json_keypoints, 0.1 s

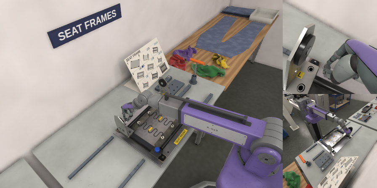R 727 96 112, -1 24 -97, 100 -5 -2, 0, tips 15 36 122, 16 63 122, 7 33 73, -8 30 66, -17 31 59. Base. Camera 166 605 999, 47 -56 -68, -79 -61 -4
{"arm": {"points": [728.2, 67.4, 228.1, 717.0, 97.0, 111.9, 737.0, 96.0, 111.5], "thumb": [15.0, 36.0, 121.9], "index": [15.8, 62.8, 122.3], "middle": [6.8, 32.9, 73.0], "ring": [-7.6, 29.7, 66.3], "little": [-17.3, 30.7, 59.4]}, "base": [0.0, 0.0, 0.000]}

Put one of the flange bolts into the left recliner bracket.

{"arm": {"points": [720.7, 98.8, 222.7, 708.9, 129.0, 106.7, 728.8, 128.4, 106.3], "thumb": [16.0, 43.3, 119.6], "index": [16.5, 57.4, 121.3], "middle": [6.8, 32.8, 72.8], "ring": [-7.8, 29.8, 65.0], "little": [-16.7, 30.8, 60.0]}, "base": [-0.2, 0.0, 0.000]}
